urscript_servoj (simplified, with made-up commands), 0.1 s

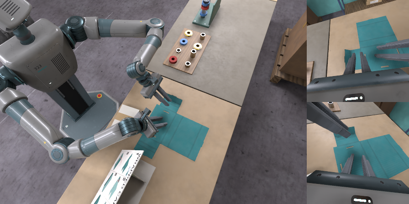R joints 68 5 -58 75 -109 69 -17, 723 171 899, 19 66 -73, 96 -28 0, 31. L joints 83 45 -77 117 -129 96 75, 687 261 950, 59 17 -79, 18 -98 -8, 18. Torso joints 614. Base. Camera 962 -132 1855, -33 34 -88, 77 64 -4
right: servoj([1.1887, 0.0947, -1.0062, 1.3052, -1.9026, 1.2027, -0.2934])
right: rq_move(194)
left: servoj([1.4526, 0.7871, -1.3417, 2.0363, -2.2514, 1.6715, 1.3005])
left: rq_move(220)
set_torso([0.614])
set_base([0.000, 0.000, 0.0000])

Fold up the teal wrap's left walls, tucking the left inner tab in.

right: servoj([1.1758, 0.0765, -1.0224, 1.2741, -1.9095, 1.1955, -0.3069])
right: rq_move(191)
left: servoj([1.4518, 0.7884, -1.3415, 2.0296, -2.2502, 1.6664, 1.2947])
set_torso([0.612])
set_base([0.000, 0.000, -0.0003])
